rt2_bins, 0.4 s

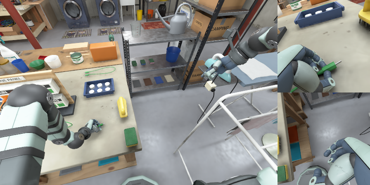R 461 -333 351, -19 80 -57, 59 -37 -72, 20, tips 14 17 91, 14 62 92, 5 37 62, -8 34 55. L 480 178 -2, 19 -51 -84, -93 -36 1, 2, tips 15 -27 90, 15 -47 91, 5 -36 56, -8 -34 50. Base. Head -8 49. Camera 132 -13 676, 65 -10 -75, -15 -99 0

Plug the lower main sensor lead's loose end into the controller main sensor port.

0 128 128 128 128 128 128 192 128 128 128 128 128 128 128 128 128 128 128 128 128 128 131 128 128 128 255 128 128 128 128 128 128 128 127 127 128 127 126 128 128 128 128 128
